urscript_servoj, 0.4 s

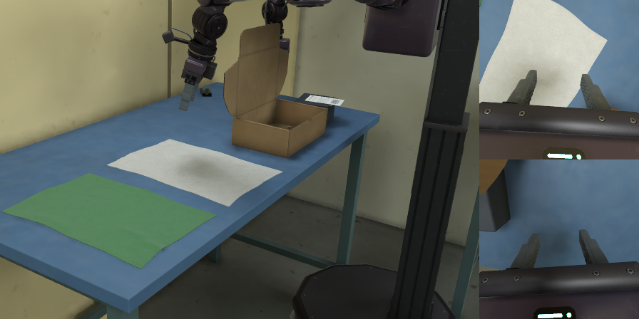R joints 107 34 -125 103 -63 9 55, 470 -167 127, 0 -1 -100, 98 21 -1, 58. L joints 101 74 -109 104 -67 -7 -46, 499 380 162, 26 0 -96, 25 -97 7, 64. Torso joints 772. Base. Camera -139 1624 560, 34 -87 -37, -92 -38 5
servoj([1.8733, 0.5899, -2.1788, 1.7955, -1.0979, 0.1490, 0.9572]) # right
rq_move(121) # right
servoj([1.7568, 1.2952, -1.9044, 1.8177, -1.1727, -0.1197, -0.8090]) # left
rq_move(107) # left
set_torso([0.772])
set_base([0.000, 0.000, 0.0000])

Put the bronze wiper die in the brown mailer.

servoj([1.8315, 0.2752, -2.1477, 1.5961, -1.0677, 0.2341, 0.8537]) # right
servoj([1.7603, 1.2965, -1.9025, 1.8198, -1.1775, -0.1182, -0.8078]) # left
set_torso([0.770])
set_base([0.000, 0.000, 0.0001])
